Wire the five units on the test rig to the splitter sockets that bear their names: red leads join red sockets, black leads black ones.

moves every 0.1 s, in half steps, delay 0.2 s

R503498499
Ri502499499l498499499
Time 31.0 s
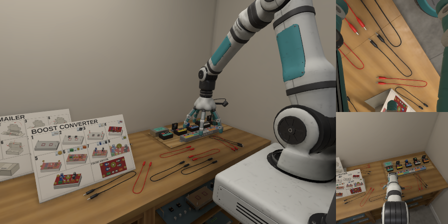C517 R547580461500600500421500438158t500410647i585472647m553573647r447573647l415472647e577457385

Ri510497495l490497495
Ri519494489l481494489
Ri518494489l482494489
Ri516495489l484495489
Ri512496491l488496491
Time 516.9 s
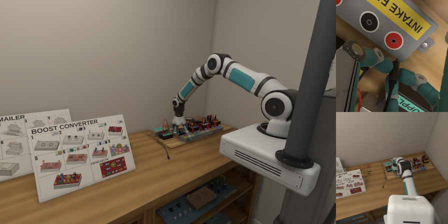C517 R527632557509598515406514468010t500488632i606465635m508512633r493510631l393466635e565506482

hold
R501498498
hold
hold
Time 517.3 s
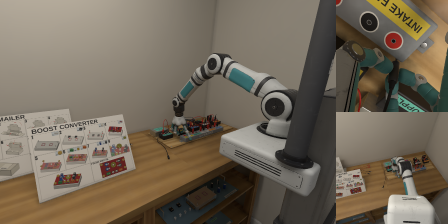C517 R527632557510598515406514468010t500488632i606465635m508512633r492510632l393466635e565506482

R501498498
hold
hold
R503488499
R503478499
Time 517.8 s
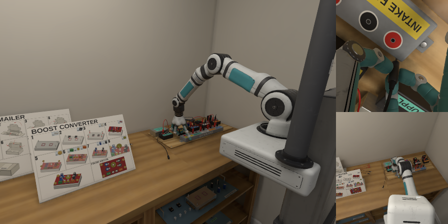C517 R527632557510598515406514468010t500488632i606465635m508512633r492510632l393466635e565506481

R503470499499504502500
R504466501501512503500
R511462502501530506500
R515458506502550508500
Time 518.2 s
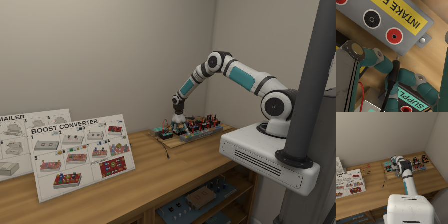C517 R527628557509599514406513470010t500488632i606465635m508512633r492510632l393466635e565503481

R520462506501570513500
R523468509502582516500
R523472509502586516500
R525474510501588513500
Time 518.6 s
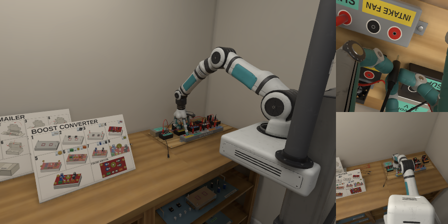C517 R530620558507599512401506511010t500488632i606465635m508512632r492510632l393466635e568498480

R524476507501588513500
R524480507499586512500
R525486510498586513500
R523490509497588512500
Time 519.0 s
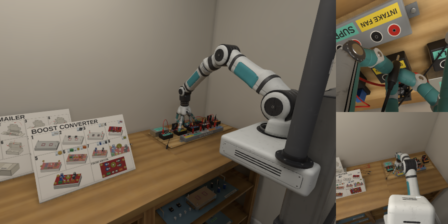C517 R535615560504600509427497569010t500488632i606465635m508512632r492510632l393466635e572495480

R523490509498588511500
R523490509496588509500
R524490507496588509500
R526492508494588508500
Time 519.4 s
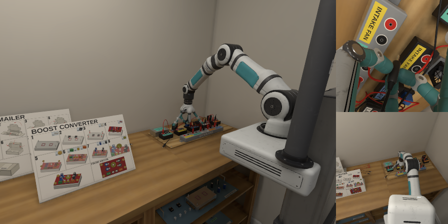C517 R539613562500600506484495599010t500488632i606465635m508512632r492510632l393466635e576494482

R523492509496588507500
R523492509494588505500
R524490507493588507500
R524490507491588506500
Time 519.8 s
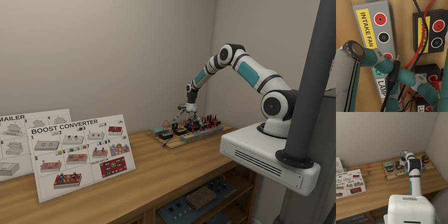C517 R544612564497600502548499588010t500488632i606465635m508512632r492510632l393466635e579494483

R523492509492588504500
R523494509491586503500
R523492509491586503500
R524492507489588502500
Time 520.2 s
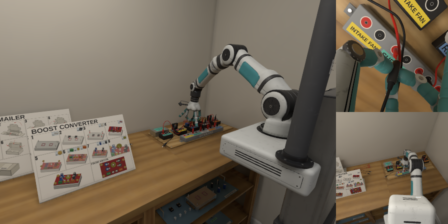C517 R549610566494600499591506540010t500488632i606465635m508512632r492510632l393466635e583494484

R523494506489588502500
R524496507487588501500
R523496509487586501500
R522500507488578499500
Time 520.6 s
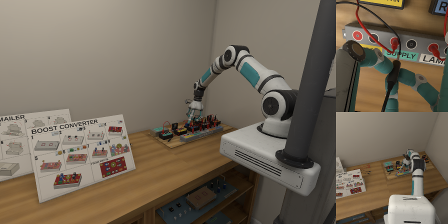C517 R553609568490599496597508476010t500488632i606465635m508512632r492510632l393466635e586495486

R517514504491562499500
R511528502493542500500
R504542501496522499500
R503550499
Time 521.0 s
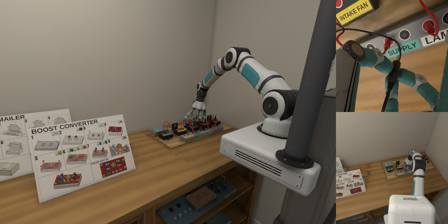C517 R557611570488599493572504430010t500488632i606465635m508512632r492510632l393466635e588497488

R501552498
R501548498
R501536498
R501524496
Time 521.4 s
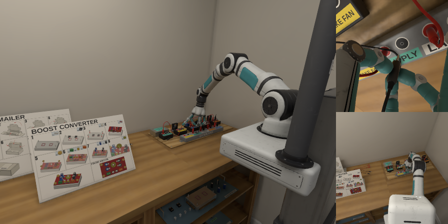C517 R557622570488599493567503426010t500488632i606465635m508512632r492510632l393466635e588504491

R501510496
hold
hold
R501498498
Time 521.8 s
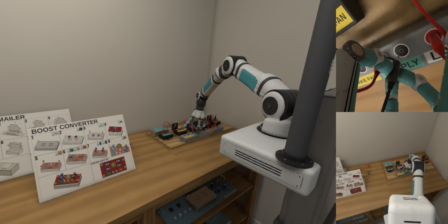C517 R557627570488599493567503426010t500488632i606465635m508512632r492510632l393466635e588507493

hold
hold
hold
R504504498505500506500
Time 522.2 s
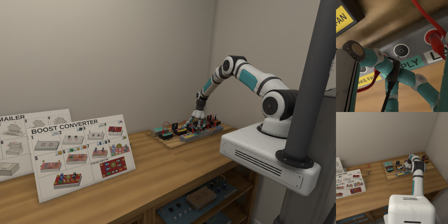C517 R557627570488599493567503426010t500488632i606465635m508512632r492510632l393466635e588507493

R507510497509502508500
R508512498507502507500
R504510501
R502508501
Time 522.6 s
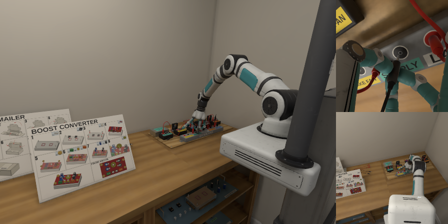C517 R558628570484599497567509426010t500488632i606465635m508512632r492510632l393466635e589506492

R500504500
R503502499
R504500501
R505500503497500498500
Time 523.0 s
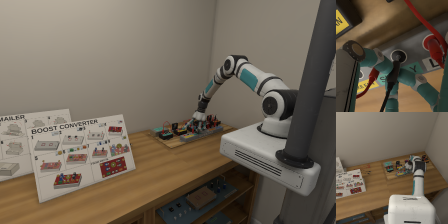C517 R558630570483599498567510426010t500488632i606465635m508512632r492510632l393466635e589506493

R503500507495500497500
R503500507495498497500
R501500506497498498500
R502500501
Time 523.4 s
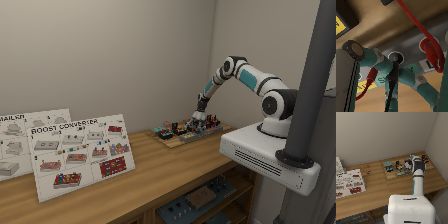C517 R559630572485599496567507426010t500488632i606465635m508512632r492510632l393466635e589508493

hold
hold
R497498501t500503499m499497499r501499499
R494500501t500506496m496494496r503496497
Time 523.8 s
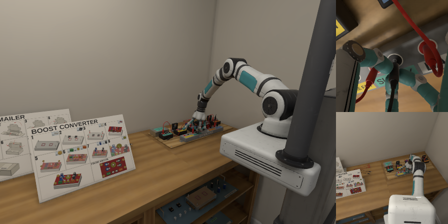C517 R559630572486599495567506426010t500488632i606465635m508512632r492510632l393466635e589510494

R496502499t500511491i498501501m494490492r506492493l502500501
R498504499t500512490i496502503m492488490r506492492l504501503
R498506499i496502503l505501503
R498508499i494502504l506502504
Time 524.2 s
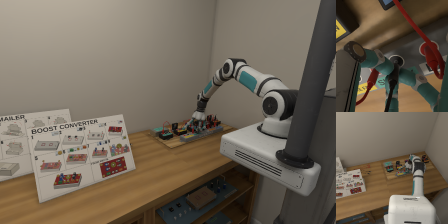C517 R559630572486599495567506426008t500490631i605466636m508512633r494508631l395466636e589510494

R498508499i494502504l506502504
R498510496i493502504l506502504
Ri493502504l506502504
Ri493502504
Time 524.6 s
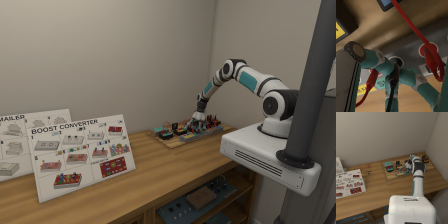C517 R559631573486599495567506426008t500490631i600468640m508513633r493508630l401468640e589511494

R497504498i493502504
hold
hold
hold
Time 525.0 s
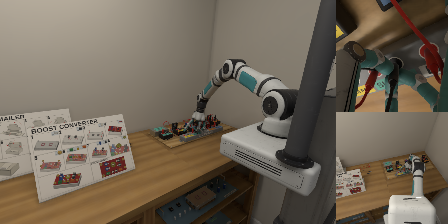C517 R559631573486599495567506426008t500490631i594470643m508513633r493508630l406469643e588511494

R497502498
Rt500511491r506493493
R497500498t500507494i504498498m495491493r504496496l495498497
Rt500498498i512495492m499497497r499502500l490497493
Rt500492501i514495490m502502500r496506502l483495487
Rt500491502i513495490m503503500r495507503
Rt500493502i514495488l489496491
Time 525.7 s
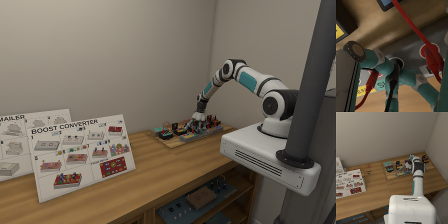C517 R559631572486599495567505426009t500489631i599468640m508513632r493509630l401468640e588511494

R501496498t500497501i512496489m503502500
R506484499t500500501i510496490m501500500r500501500
R507472500t500501500
R507468500i499500501m499500500
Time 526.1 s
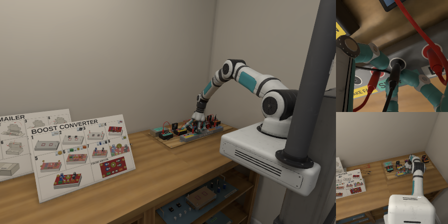C517 R558631572486599495567506426022t500481633i614463627m511515632r489515633l387463629e588511494

R503470499i496501504
R501482498i495502505
R499492497
hold
